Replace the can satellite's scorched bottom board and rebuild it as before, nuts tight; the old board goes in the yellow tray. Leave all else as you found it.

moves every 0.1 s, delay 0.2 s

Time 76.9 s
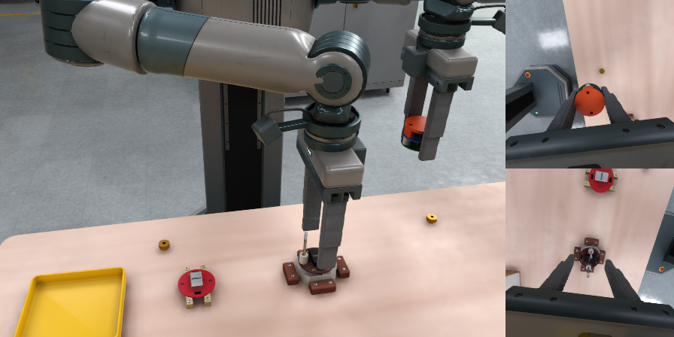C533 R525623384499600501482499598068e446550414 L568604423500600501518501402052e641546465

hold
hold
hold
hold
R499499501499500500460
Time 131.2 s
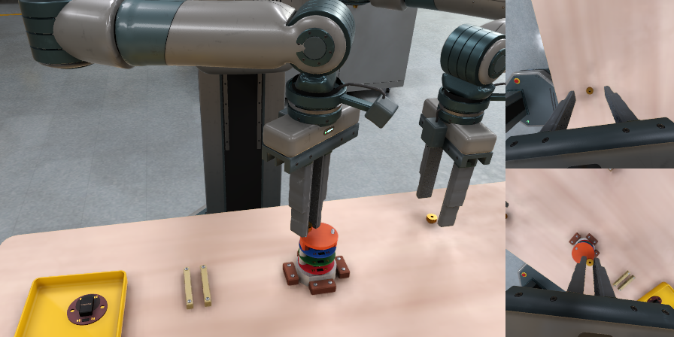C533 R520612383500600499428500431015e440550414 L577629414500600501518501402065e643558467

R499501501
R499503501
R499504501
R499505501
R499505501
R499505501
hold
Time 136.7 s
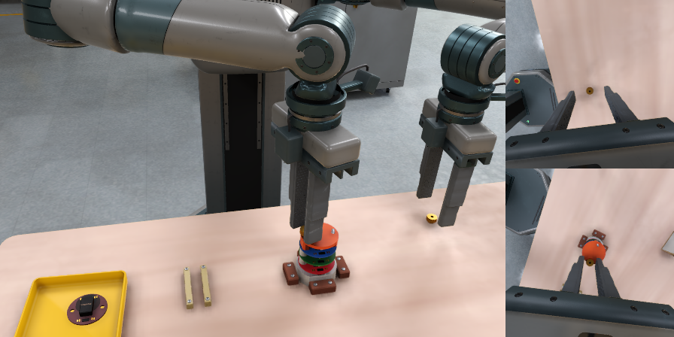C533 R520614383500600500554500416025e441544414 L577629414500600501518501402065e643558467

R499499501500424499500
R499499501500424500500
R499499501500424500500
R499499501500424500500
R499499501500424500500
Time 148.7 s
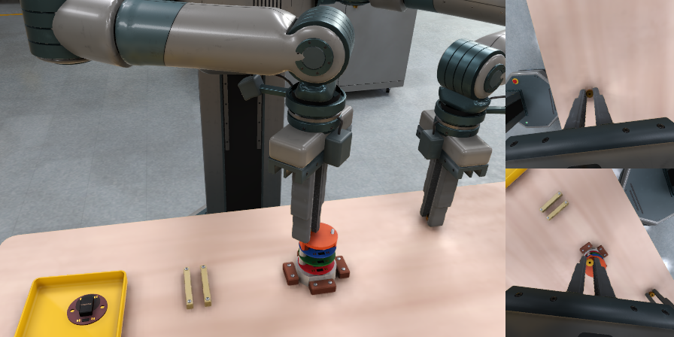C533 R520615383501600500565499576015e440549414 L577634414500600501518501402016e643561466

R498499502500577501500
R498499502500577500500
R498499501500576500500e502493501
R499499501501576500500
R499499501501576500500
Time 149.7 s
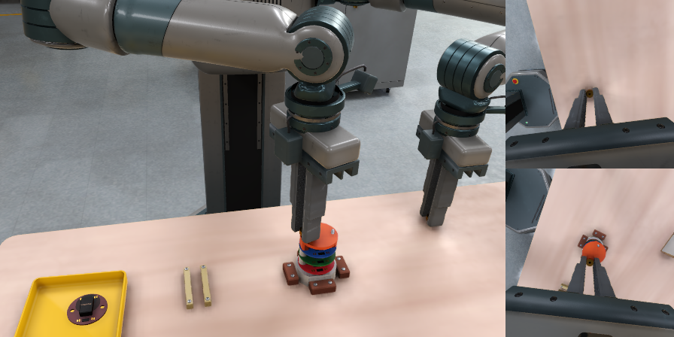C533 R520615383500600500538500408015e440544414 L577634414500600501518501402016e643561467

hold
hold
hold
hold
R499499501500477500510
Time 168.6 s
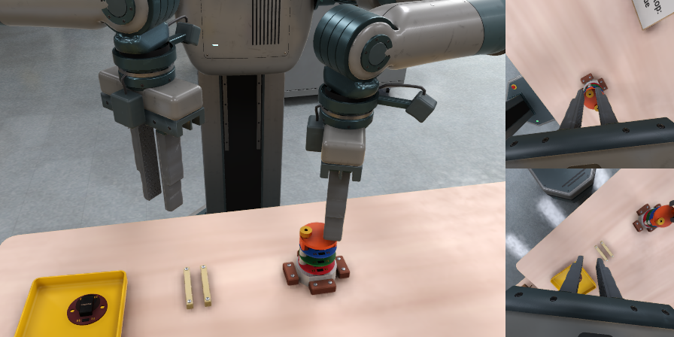C533 R471602384500600500580500440029e396541423 L530614384500600501492501400026e599550432

L500499501500424500500
L500499501500424500500e499494500
L500499501500424500500
L500499501499424500500
L500499501499424500500
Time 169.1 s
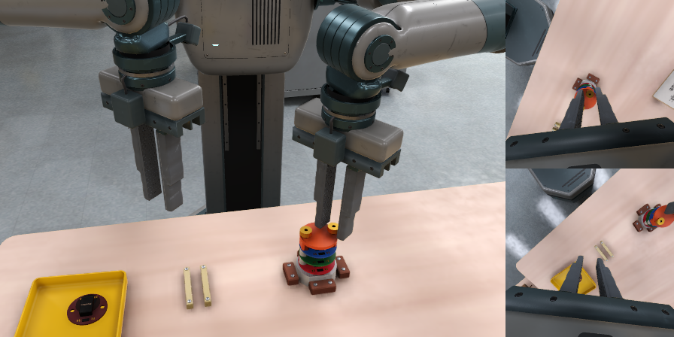C533 R471602384500600500580500440029e396541423 L530614384499600501580501441026e600549433

L500499501500424500500
L501499501500423500500
L500499501500423500500
L500499501500423500500
L500499501500424500500
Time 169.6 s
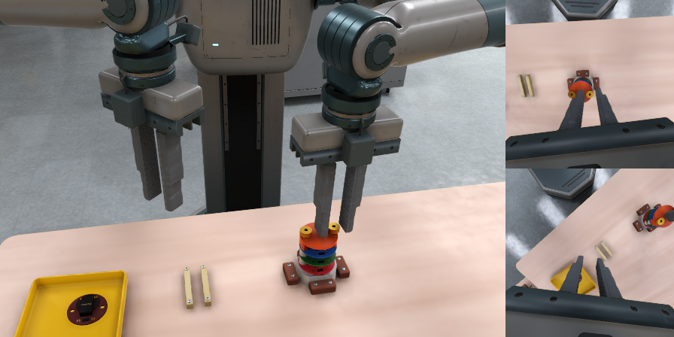C533 R471602384500600500580500440029e396541423 L530614384499600500593501537026e600547433

L500499501500424500500
L500499501500424500500e496493499
L500499501500428500500
L500499501500446500500
hold
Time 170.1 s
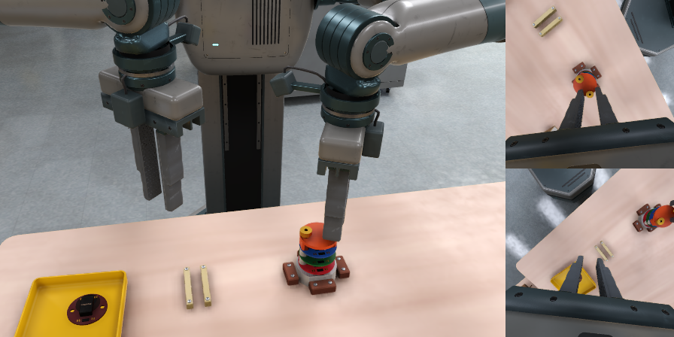C533 R471602384500600500580500440029e396541423 L530614384500600499517501599026e600545433

hold
hold
hold
hold
L500499501500522500474
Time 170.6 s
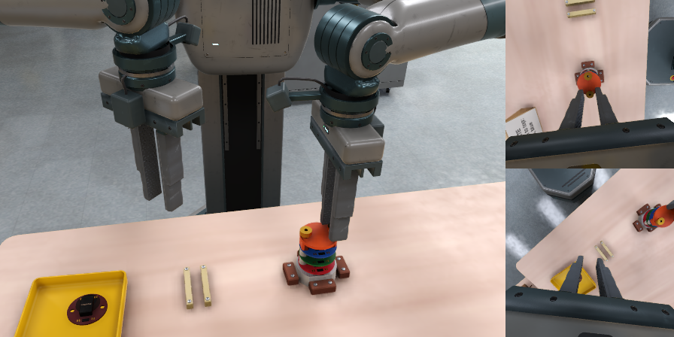C533 R471602384500600500580500440029e396541423 L530614384500600499480501598026e600543433

L500499501500545500500
L501499502500564500500
L501499502500572500500
L501499502500575500500
L500499502500576500500
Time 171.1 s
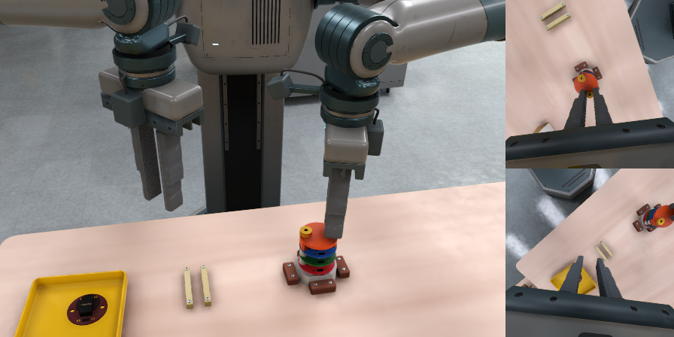C533 R471602384500600500580500440029e396541423 L530614384500600499524501597015e600544433

L500499501500576500500
L500499501500576500500e497505498
L500499501500576500500
L500499501500577500500
L500499501500577500500
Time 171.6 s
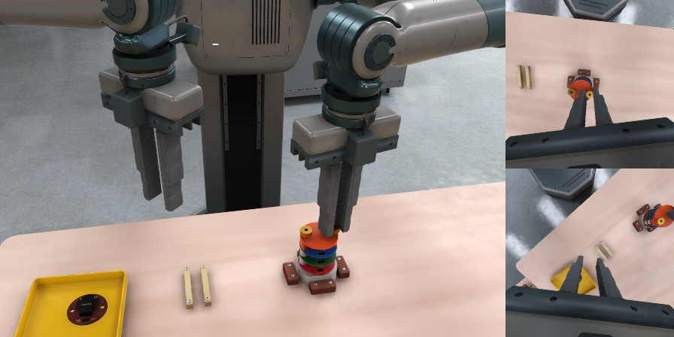C533 R471602384500600500580500440029e396541423 L530614384499600500595501531015e601547433

L500499501500577500500
L500499501500576500500
L500499501500576500500
L500499501500576500500
L500499501500576501500
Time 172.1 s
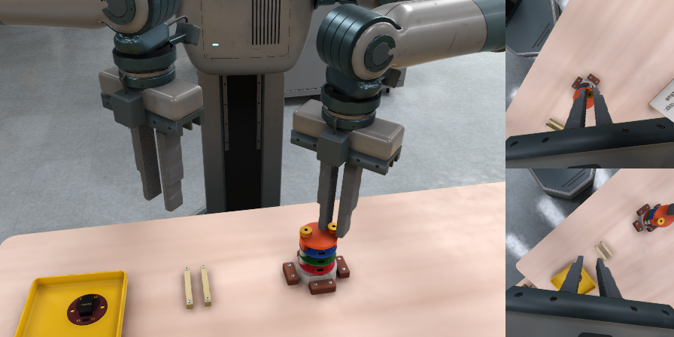C533 R471602384500600500580500440029e396541423 L530614384500600501576501435015e600549433

L500499501500576501500e498502499
L500499501500576501500
L500499502500577500500
L500499502500577500500
L500499502500577500500
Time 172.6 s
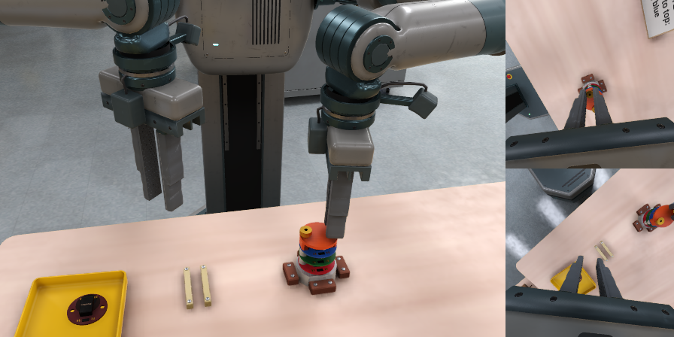C533 R471602384500600500580500440029e396541423 L530614384500600501485501401015e600550432

L500499501500576500500
L500499501500576500500
L500499501500574500500
L500499501500561500500
L500499501500546500500
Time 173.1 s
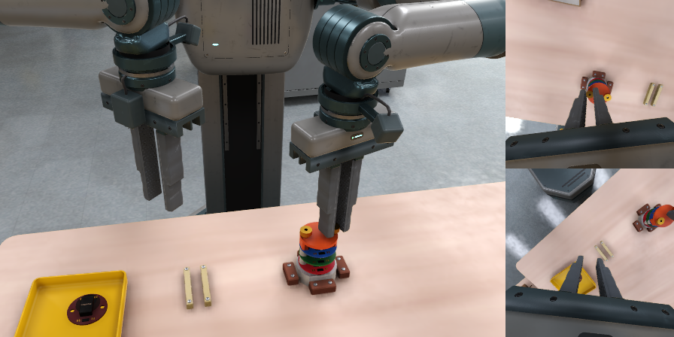C533 R471602384500600500580500440029e396541423 L530614384501600500408501461015e599552432

L500499501500534500500
L500499501500529500500
L500499501500527500500
L500499501500528500500
L500499501500540500500
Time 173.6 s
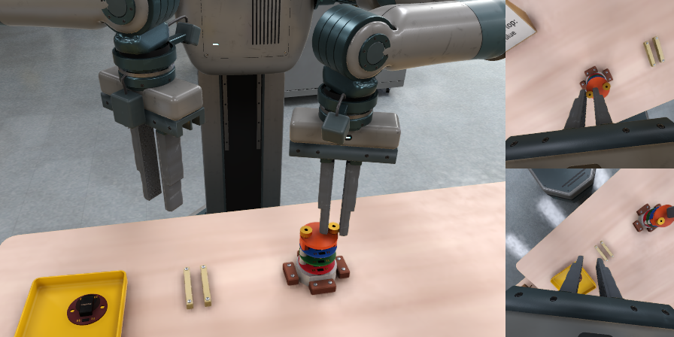C533 R471602384500600500580500440029e396541423 L530614384501600500402501519015e600553432

L500499501500551500500
L501499501500544500500
L501499501500528500500
hold
hold
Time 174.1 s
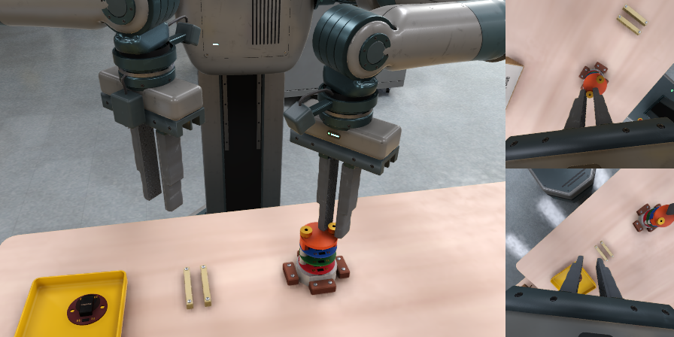C533 R471602384500600500580500440029e396541423 L530614384501600499425501566015e600553432

hold
hold
L500499501500478500511e499497500
L500499501500455500500
L500499501500436500500
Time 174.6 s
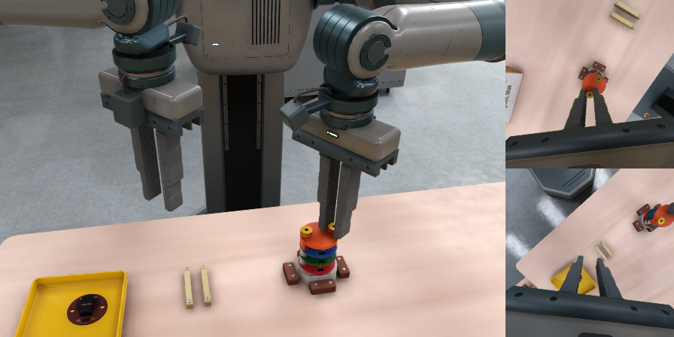C533 R471602384500600500580500440029e396541423 L530614384501600499429501571015e600554432

L500499502500428500500
L500499502500425500500
L500499501500424500500
L500499501500424500500
L500499501500424500500
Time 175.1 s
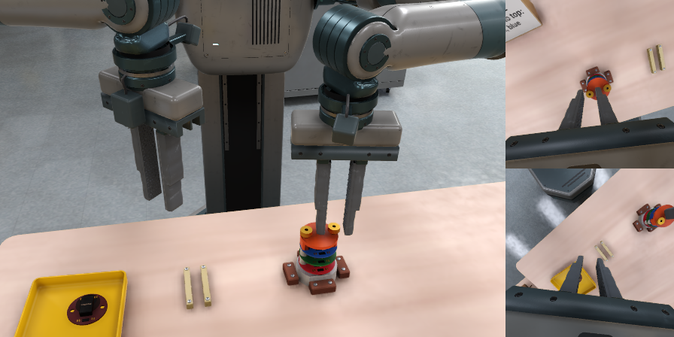C533 R471602384500600500580500440029e396541423 L530614384501600500400501494026e600552432

L500499501500424500500e499496500
L500499501500423500500
L500499501500423500500
L500499502500424500500
L500498501499424500500
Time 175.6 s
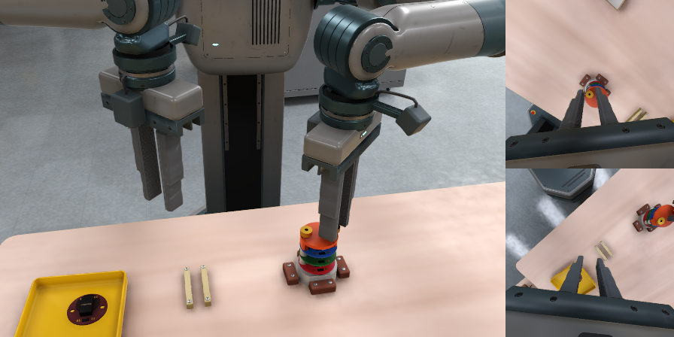C533 R471602384500600500580500440029e396541423 L530614384501600501453501412026e599551432

L500498501499424500500
L500499501500424500500
L500499501500424500500
L500499501500424500500
L500499501500424500500e499495500
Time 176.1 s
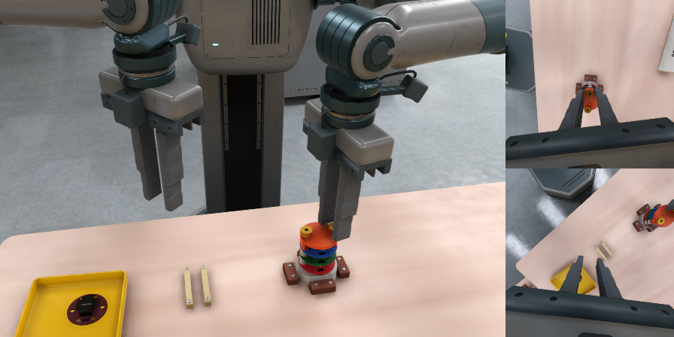C533 R471602384500600500580500440029e396541423 L530614384499600501550501413026e600550433

L500499501500424500500
L500499501500423500500
L500499501500423500500
L500499501500423500500
L501499501500424500500
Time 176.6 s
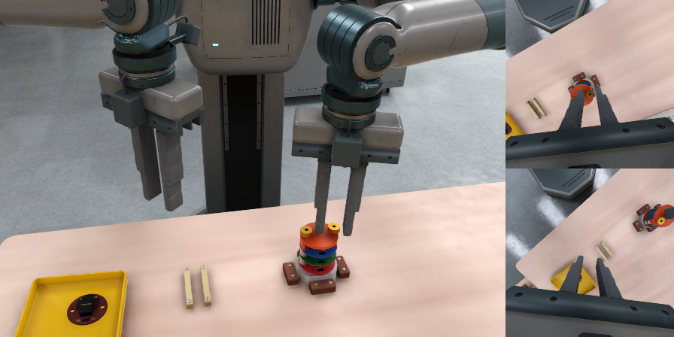C533 R471602384500600500580500440029e396541423 L530614384499600500600501497026e600548433

L500499501500424500500
L500499501500424500500e498493500
L500499501500424500500
L500499501500424500500
L501499501500428500500
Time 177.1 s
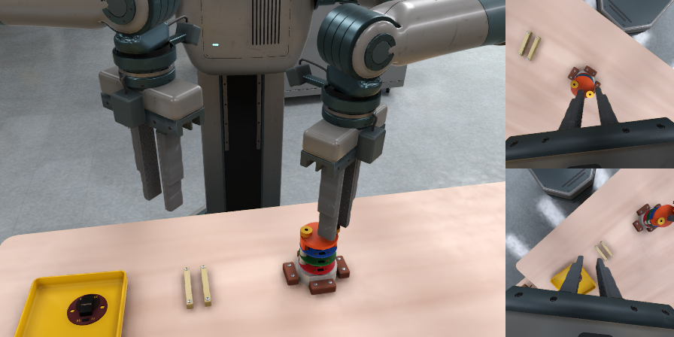C533 R471602384500600500580500440029e396541423 L530614384499600499555501584026e601546433

L500499501500446500500
hold
hold
hold
hold
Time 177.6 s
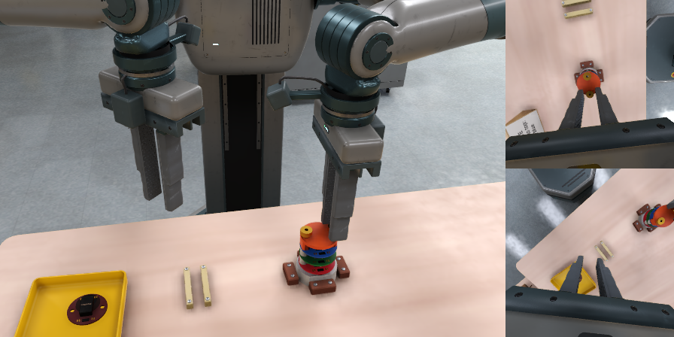C533 R471602384500600500580500440029e396541423 L530614384500600499482501598026e600544433

hold
L500499501500522500474
L500499501500545500500
L500499501500564500500
L500499501500572500500
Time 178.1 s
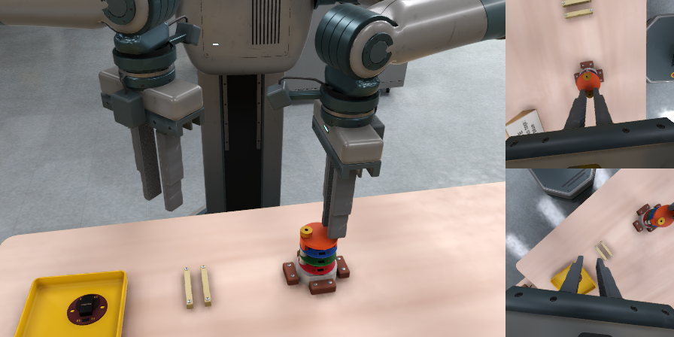C533 R471602384500600500580500440029e396541423 L530614384500600499489501599015e600544433

L500499502500575500500
L500499502500576500500
L500499502500576500500
L500499501500576500500e497505498
L500499501500576500500
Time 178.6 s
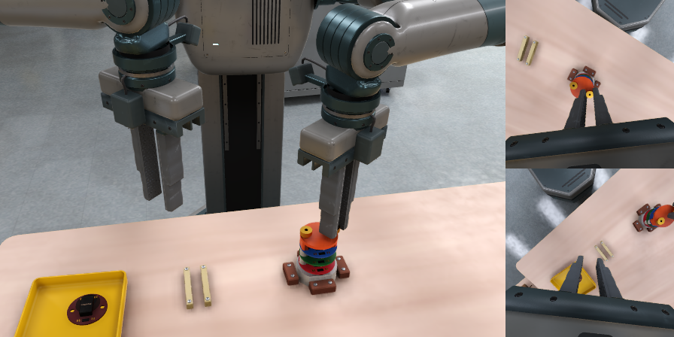C533 R471602384500600500580500440029e396541423 L530614384499600500575501566015e600547433

L500499501500576500500
L500499501500576500500
L500499501500576500500
L500499501500577500500
L500499501500577501500
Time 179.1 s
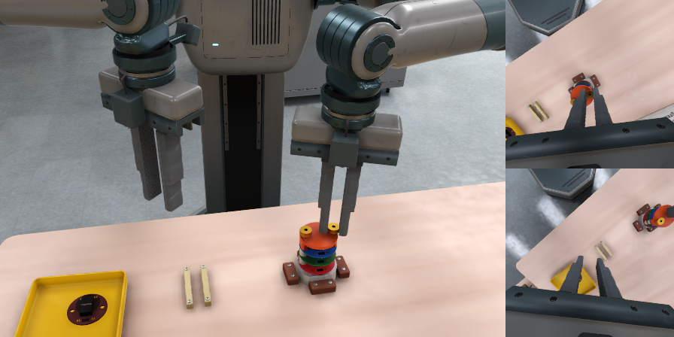C533 R471602384500600500580500440029e396541423 L530614384499600501596501471015e600548433

L500499502500577501500
L500499502500576501500e497503498
L500499502500576500500
L500499501500576500500
L500499501500576500500
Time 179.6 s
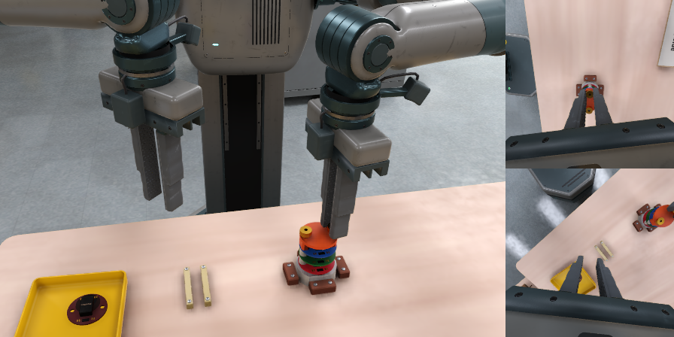C533 R471602384500600500580500440029e396541423 L530614384500600501525501403015e600550432

L500499501500576500500
L500499501500576500500
L500499501500576500500
L501499501500576500500
L501499501500577500500
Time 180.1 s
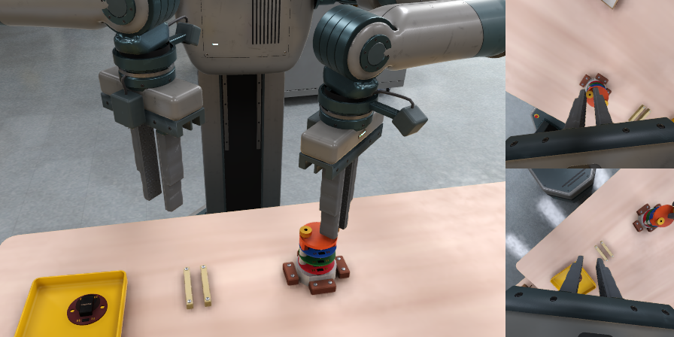C533 R471602384500600500580500440029e396541423 L530614384501600500431501428015e600551432

L501499501500577500500
L500499501500576500500
L500499501500576500500
L500499501500572500500e498499499
L500499501500554500500
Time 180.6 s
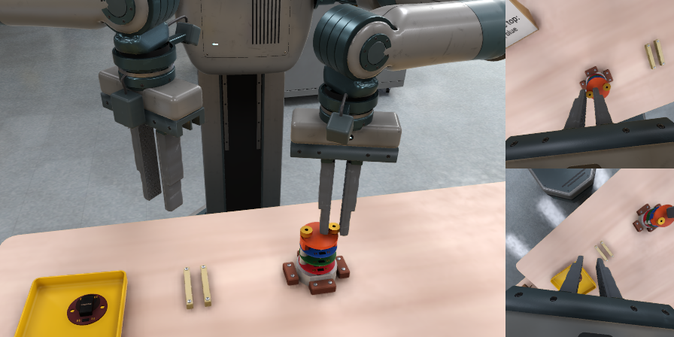C533 R471602384500600500580500440029e396541423 L530614384501600500402501521015e600553432

hold
L500499501500514500500
hold
hold
hold
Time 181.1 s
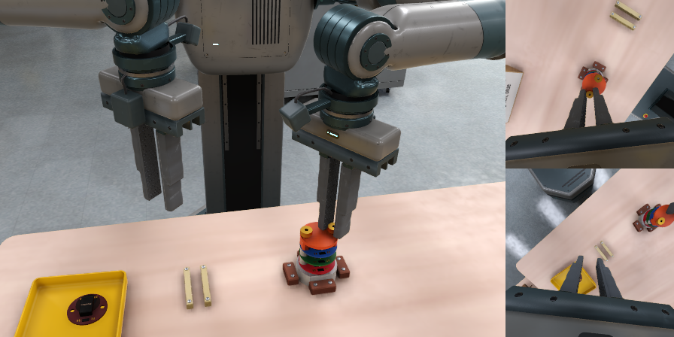C533 R471602384500600500580500440029e396541423 L530614384500600499429501571015e600552432

L501499501500477500510
L501499501500455500500
L501499501500436500500
L500499501500428500500
L500499502500425500500
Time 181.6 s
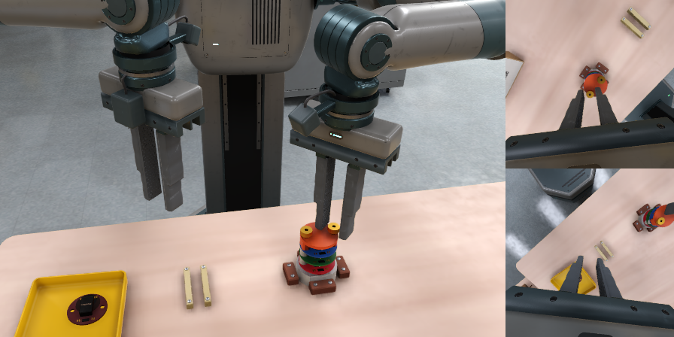C533 R471602384500600500580500440029e396541423 L530614384501600500414501551025e600552432

L500499502500424500500
L500499501500424500500
L500499501500424500500
L500499501500424500500
L500499501500423500500e499496500
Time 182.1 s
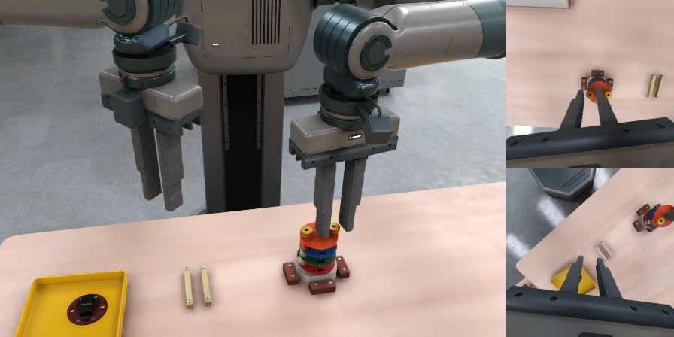C533 R471602384500600500580500440029e396541423 L530614384501600500411501455025e600552432

L500499501500423500500
L500499501500424500500
L500499501500424500500
L500499501500424500500
L500499501500424500500
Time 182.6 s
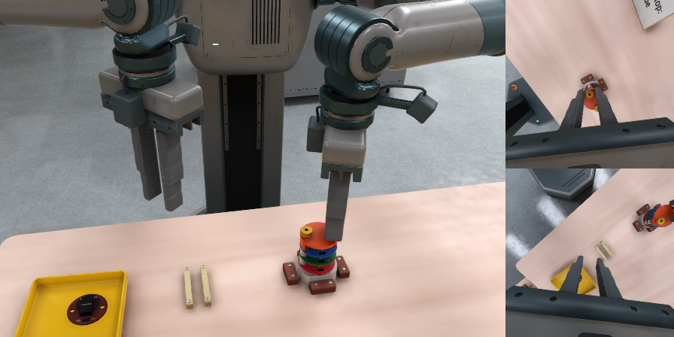C533 R471602384500600500580500440029e396541423 L530614384500600501491501400025e600551432

L500499501500424500500
L500499501499424500500
L500499501499424500500
L500499501500423500500e499495500
L500499501500423500500
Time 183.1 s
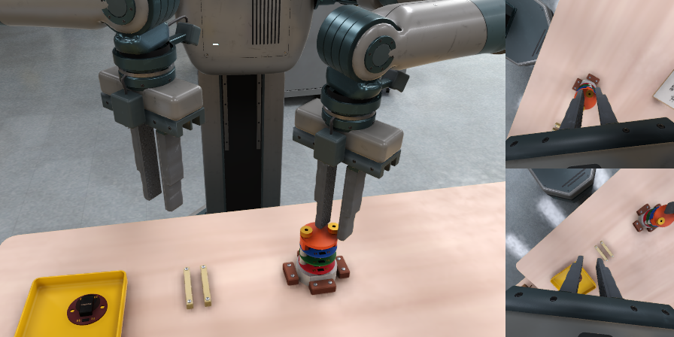C533 R471602384500600500580500440029e396541423 L530614384499600501580501440025e600550433

L500499501500423500500
L500499501500424500500
L500499501500424500500
L500499501500424500500
L500499501500424500500
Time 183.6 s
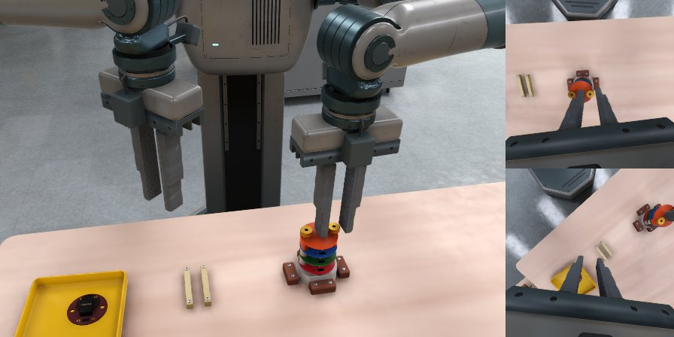C533 R471602384500600500580500440029e396541423 L530615384499600500593501538025e601548433

L500499501500424500500e498494500
L500499501500424500500
L501499501500427500500
L501499501500446500500
hold
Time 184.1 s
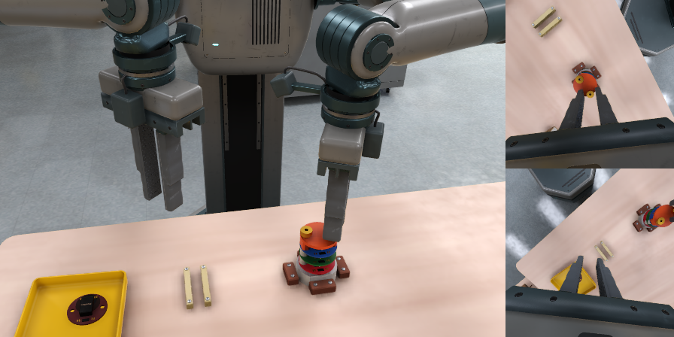C533 R471602384500600500580500440029e396541423 L530615384500600499517501599025e600545433

L500499502
hold
hold
L500499501
L500499501500503500474
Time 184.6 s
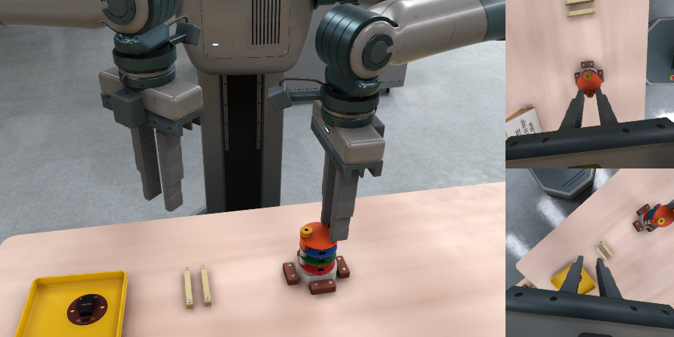C533 R471602384500600500580500440029e396541423 L530614384500600499480501598025e600544433

L500499501500522500500
L500499501500544500500
L500499501500563500500
L500499501500571500500
L500499501500575500500
L500499501500576500500e499505499
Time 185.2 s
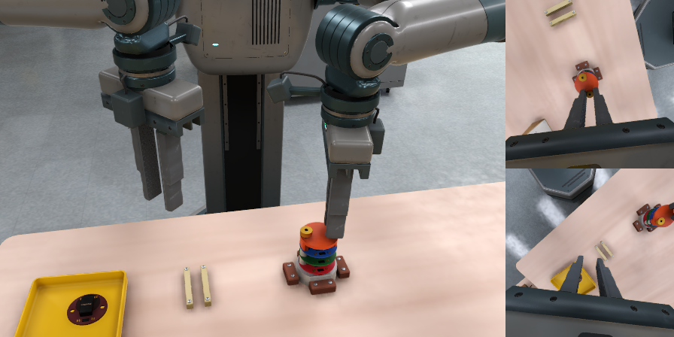C533 R471602384500600500580500440029e396541423 L530614384500600499515501599016e600545433

L500499501500576500500
L499499501500576500500
L499499501500576500500
L500499501500576500500
L500499501500576500500
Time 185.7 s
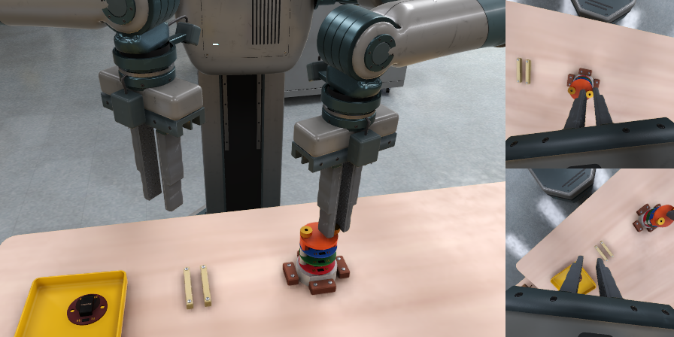C533 R471602384500600500580500440029e396541423 L530614384499600500591501540016e600547433

L500499501500576500500
L500499501500577500500
L500499501500574500500
L500499501500561500500
L500499501500546500500
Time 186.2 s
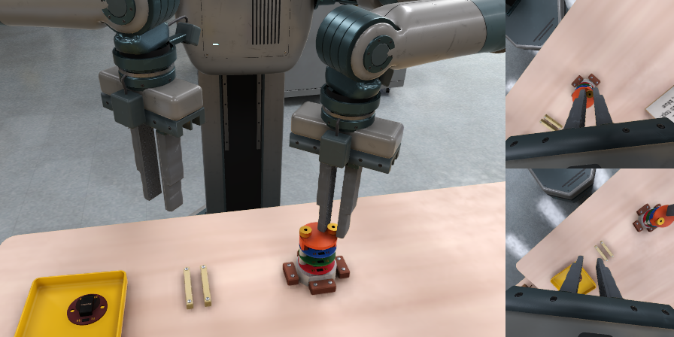C533 R471602384500600500580500440029e396541423 L530614384500600501582501443016e600550433

L500499501500535500500
L500499501500529500500
L500499502500527500500e498501499
L500499502500528500500
L500499502500540500500
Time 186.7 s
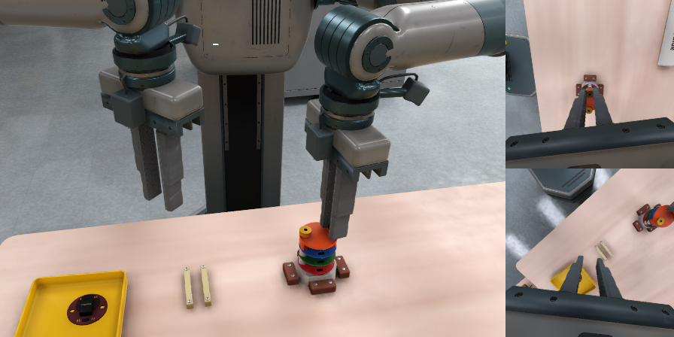C533 R471602384500600500580500440029e396541423 L530614384500600501530501405016e600551432

L500499501500555500500
L500499501500567500500
L500499501500573500500
L501500501500575500500
L501500501501575500500
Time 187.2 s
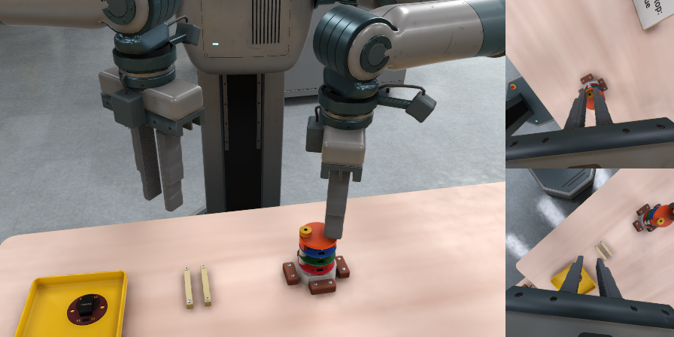C533 R471602384500600500580500440029e396541423 L530614384501600501473501404016e599551432

L501500501501576500500e498503499
L500499501500574500500
L500499501500561500500
L500499501500547500500
L500499501500487500500
